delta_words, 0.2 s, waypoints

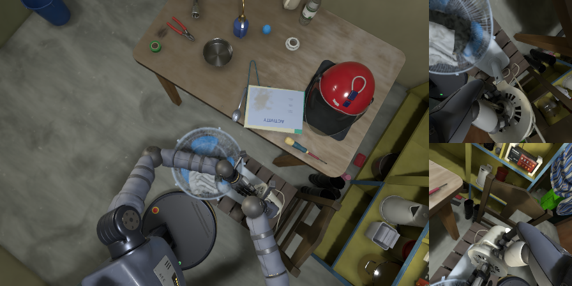R 211 1008 -117, -4 97 24, 80 17 -57, 0, tips 16 44 124, 21 52 126, 5 49 123, -12 47 120, -27 51 109. L 176 1083 -84, 75 18 -63, 13 -98 -13, 31, tips 15 -24 124, 21 -69 126, 4 -70 125, -12 -63 122, -28 -65 109. Camera 1897, -1 99 13, 100 1 0

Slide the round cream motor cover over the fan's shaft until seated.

R right 1 near 1 tipaway 0t504536479i497473485m500494497r501497499l501499499 L near 1 tipaway 0 open 4t500502500i499498500m500498500r500497500l500497500
